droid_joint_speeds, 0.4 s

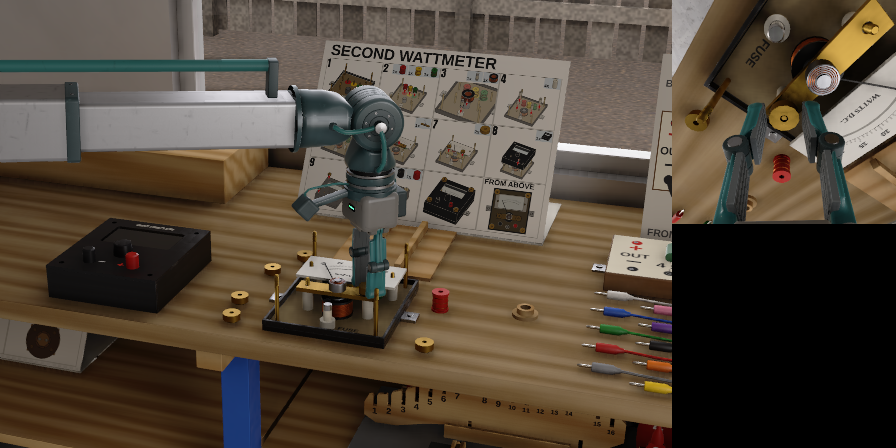R joints -27 87 241 241 0 -87 168, 890 424 63, 0 0 -100, -63 78 0, 30. Torso joints 607. Base. Camera 1167 -916 702, -22 90 -38, 97 24 1

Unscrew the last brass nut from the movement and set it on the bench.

[0.00, 0.00, 0.002, 0.002, -0.01, -0.02, 0.01, 0.87, 0.000, 0.000, 0.000, 0.000]
